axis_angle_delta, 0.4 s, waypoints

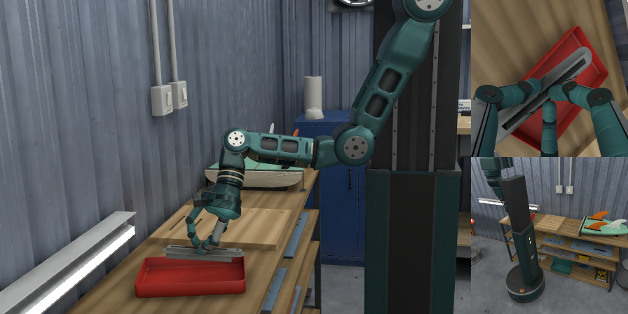R 244 -472 127, 7 -48 -87, -82 -52 22, 16, tips 0 -20 153, 7 4 147, -18 10 153. Base. Camera 1307 -73 587, -94 -27 -22, -27 96 -4

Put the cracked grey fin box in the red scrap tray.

position: -4.2 -4.0 -3.3; rotation: 0.86 0.07 -0.50 1.7; gripper: 0.0; thumb: 0.0 1.2 -0.5; index: -0.2 -0.1 -0.1; middle: 1.3 -0.7 -0.7
base: 0.0 0.0 0.0
